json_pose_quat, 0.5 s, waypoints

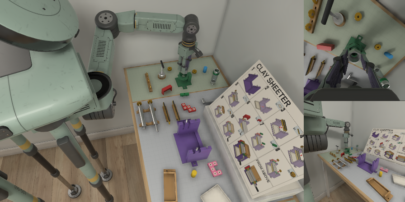R 714 160 115, 0 0 -100, 96 28 0, 35. Base. Camera 207 -512 877, 26 56 -79, 90 -43 -1
{"arm": {"position": [0.714, 0.160, 0.115], "rotation": [0.002, 0.600, 0.800, -0.002], "gripper": 0.035}, "base": [0.000, 0.000, 0.000]}

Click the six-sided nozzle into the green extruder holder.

{"arm": {"position": [0.712, 0.162, 0.098], "rotation": [0.000, 0.602, 0.798, -0.002], "gripper": 0.000}, "base": [-0.001, 0.000, 0.000]}
